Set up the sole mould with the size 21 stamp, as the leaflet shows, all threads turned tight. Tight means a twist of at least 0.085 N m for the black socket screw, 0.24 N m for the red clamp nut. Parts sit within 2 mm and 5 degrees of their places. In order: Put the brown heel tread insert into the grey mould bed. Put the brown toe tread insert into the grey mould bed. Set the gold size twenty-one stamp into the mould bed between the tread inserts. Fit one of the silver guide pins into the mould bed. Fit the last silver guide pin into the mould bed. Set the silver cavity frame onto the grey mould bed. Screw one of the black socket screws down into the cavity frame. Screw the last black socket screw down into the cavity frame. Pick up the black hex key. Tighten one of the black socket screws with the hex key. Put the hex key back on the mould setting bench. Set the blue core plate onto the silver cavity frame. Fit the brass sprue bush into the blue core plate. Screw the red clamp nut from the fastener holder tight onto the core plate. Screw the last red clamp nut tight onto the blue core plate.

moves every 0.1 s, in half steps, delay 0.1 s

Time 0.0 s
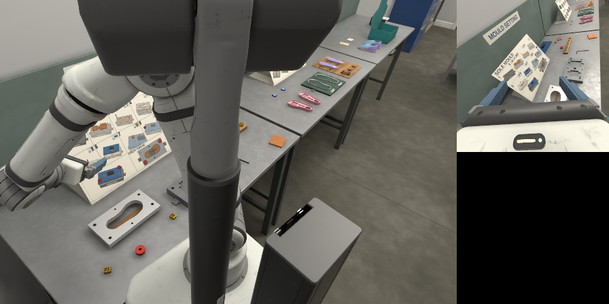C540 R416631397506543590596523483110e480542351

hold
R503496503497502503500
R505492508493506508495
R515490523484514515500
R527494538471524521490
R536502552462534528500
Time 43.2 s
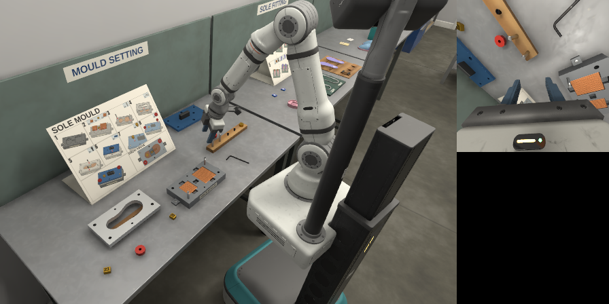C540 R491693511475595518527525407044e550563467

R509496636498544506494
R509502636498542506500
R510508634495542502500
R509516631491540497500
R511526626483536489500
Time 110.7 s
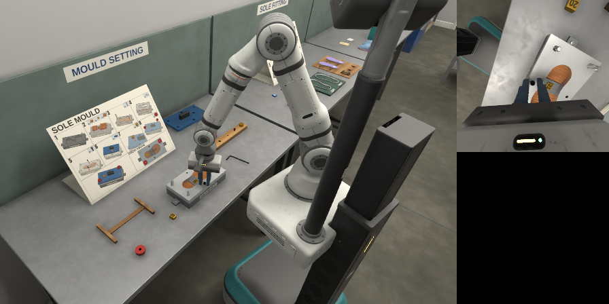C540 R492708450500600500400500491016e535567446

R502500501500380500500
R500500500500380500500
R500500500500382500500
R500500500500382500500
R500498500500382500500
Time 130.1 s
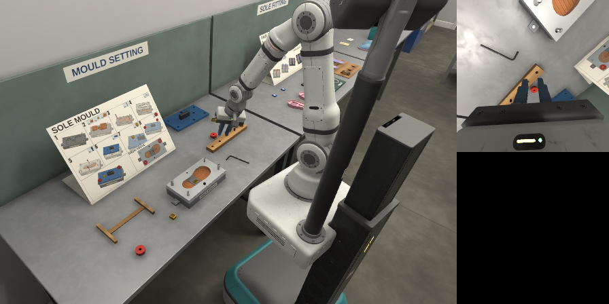C540 R509692512478596520405484474020e560560465

R542524618506444472500
R541532609494444470500
R538540599485446471500
R532548580481454476500
R524550556482466480500
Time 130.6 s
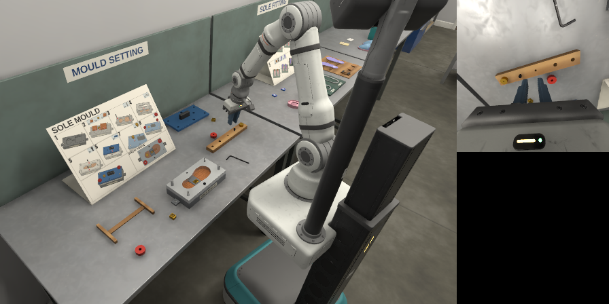C540 R520701542495600506431501428020e555571488

R512542530487480489500
R506530513
R503516503499498497500
hold
hold
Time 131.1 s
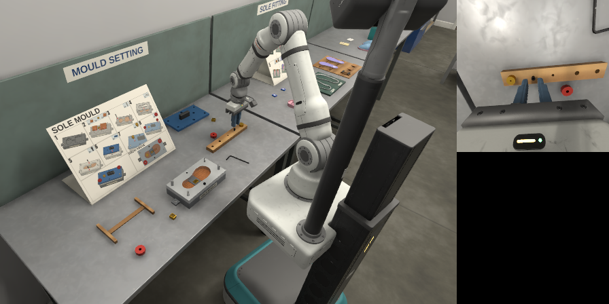C540 R522708546500600500438500422020e551577496

hold
hold
R498506499
R498514499
R497522501
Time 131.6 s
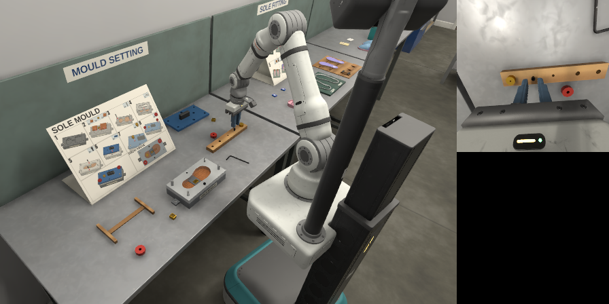C540 R522709546500600500438500422020e551577497

R499526502
R500522500
R500516500
hold
R500502500
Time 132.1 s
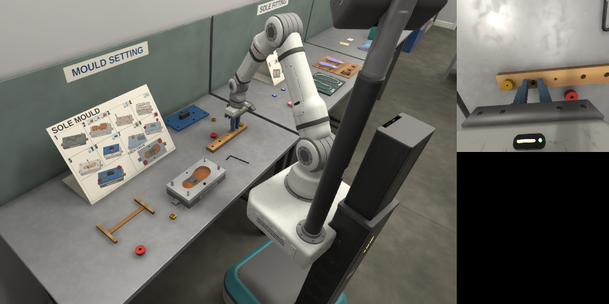C540 R522714546500600500438500422020e549580499

R500500500500500500480
hold
hold
hold
hold
hold
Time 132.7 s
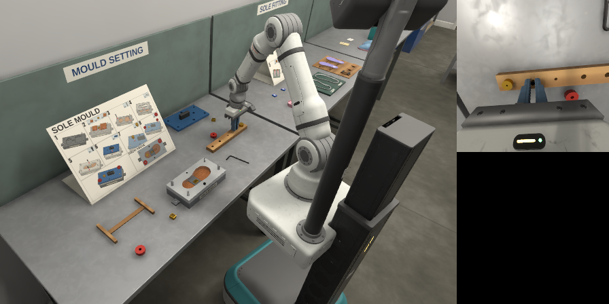C540 R522714546500600500438500422008e549580499

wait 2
R501486498
R501472498
R499456497503496503500
R495446492505488504500
R482442474514470507500
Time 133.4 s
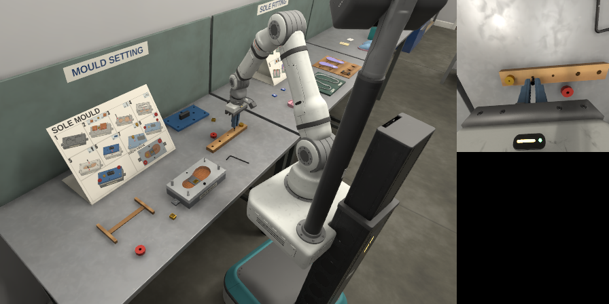C540 R521706546499600502441501419008e552575494

R469444457522452510500
R461452443528438510500
R457462437529428509500
R454470434526424505500
R454476429522424499500
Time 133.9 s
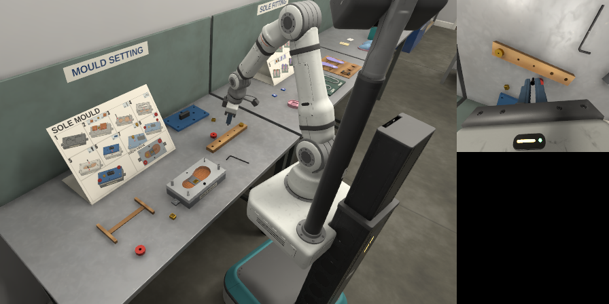C540 R511694531484597520493519402008e556564475

R454480428518424496500
R455484426515422493500
R457488426514422490500
R458490425513422488500
R456492424513422488500
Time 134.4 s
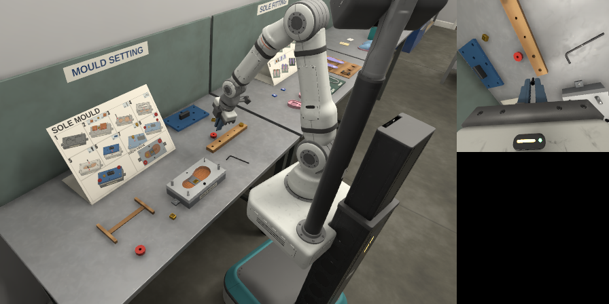C540 R499690512477595520560531426008e557561463

R458496425512422490500
R457498426514422490500
R457498426514422490500
R458502425512422490500
R459504425510422489500
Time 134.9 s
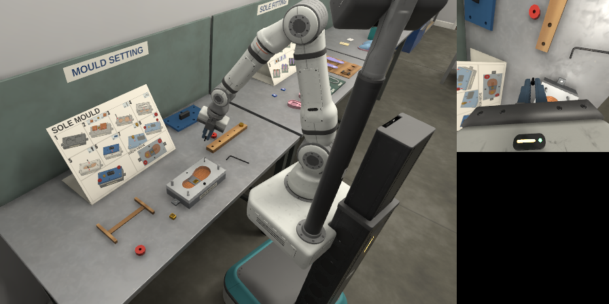C540 R488690492474595515595528489008e554560457

R461508426508422484500
R462510424506422479500
R464516425503422475500
R466520430501426475500
R472526436497434473500
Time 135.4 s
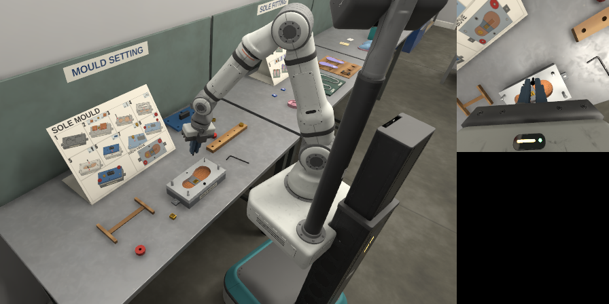C540 R477694470489599504578507562008e543564453

R477532447496444475500
R485532465496464482500
R494528483497482490500
R500516496
hold
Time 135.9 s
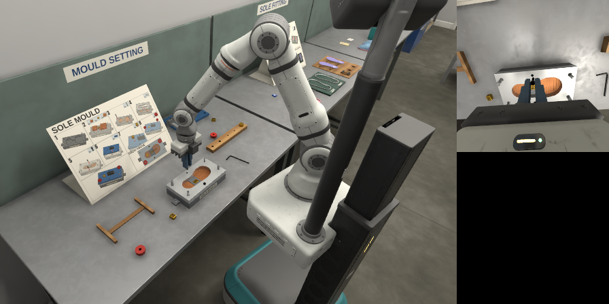C540 R474700464500600500562500578008e532569452

R500500500500500500500
hold
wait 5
R500506500
R498512499
R498516499
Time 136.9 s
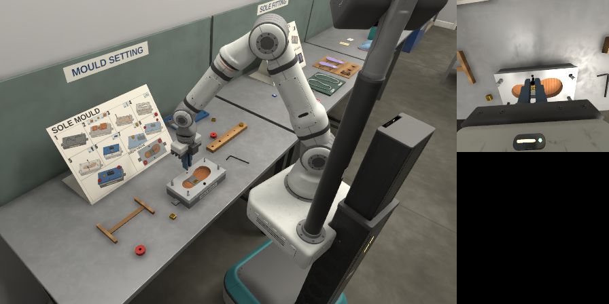C540 R474701464500600500562500578008e531570452

R498514499
R500512500
R500508500
R500504500
hold
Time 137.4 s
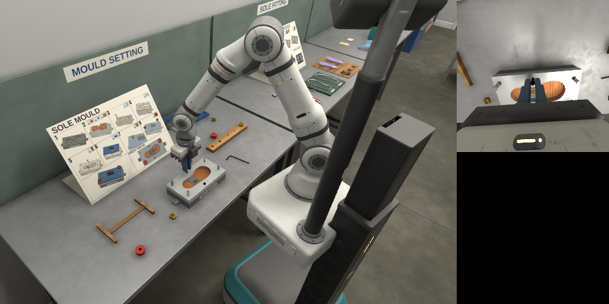C540 R474704464500600500562500578008e529571453

hold
R500506500
R500514500
R500516500
R500514500
R500510500
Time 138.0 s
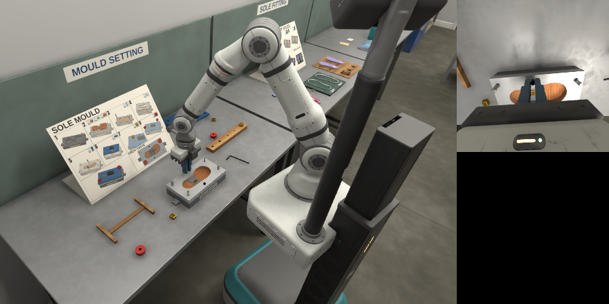C540 R474707464500600500562500578008e527573453

R500504500
hold
hold
R500500500500548500500
R499500502500596500500
R499500502500616500500
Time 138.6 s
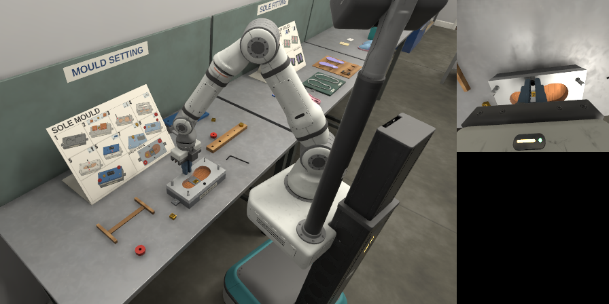C540 R474708464500600500579500562009e526573453

R499500502500616500500
R499500502500616500500
R499500502501616498500
R499500502501618498500
R499500504500618500500
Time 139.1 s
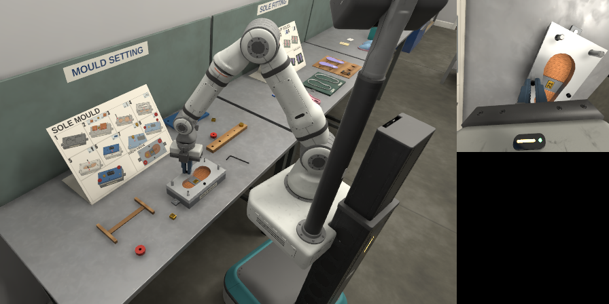C540 R474708464500600500587500451009e526573453

R499500504502616501500
R499500504503616499500
R499500504501618498500
R500500504500618500500
R500500504502616501500
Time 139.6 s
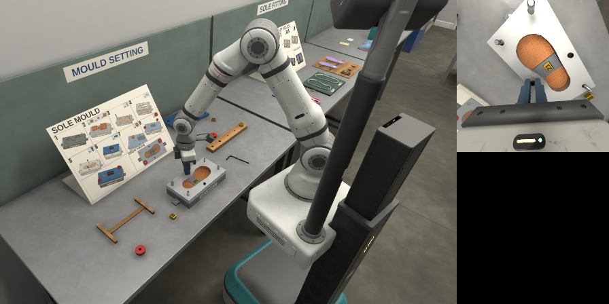C540 R474708464500600500508499400009e526573453

R501500503502616501500
R501500503500618500500
R501500503500618500500
R501500503501616498500
R501500503501616498500
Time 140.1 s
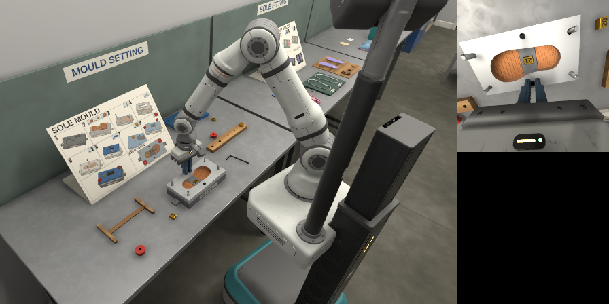C540 R474708464500600500416500445009e526573453

R501500503501618498500
R501500503502618501500
R502500501502616501500
R502500501500616500500
R502500501501616498500
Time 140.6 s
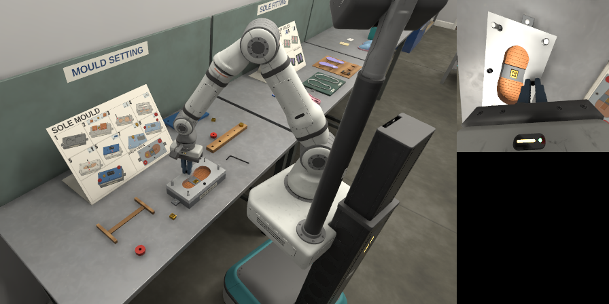C540 R474708464500600500412500547009e526573453

R502500501501618498500
R502500501500618500500
R500500500500610500500
R500500500500568500500
R500500500500526500500
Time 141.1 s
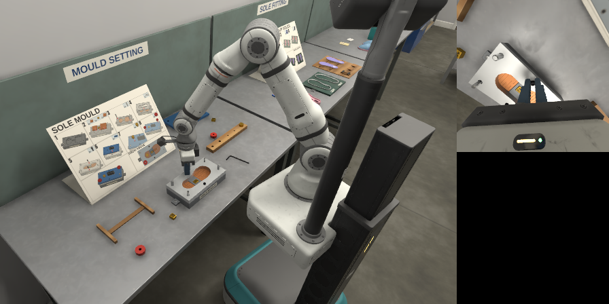C540 R474708464500600500494500600009e526573453

hold
hold
R500500500500500500510
R500500500500500500508
hold
hold
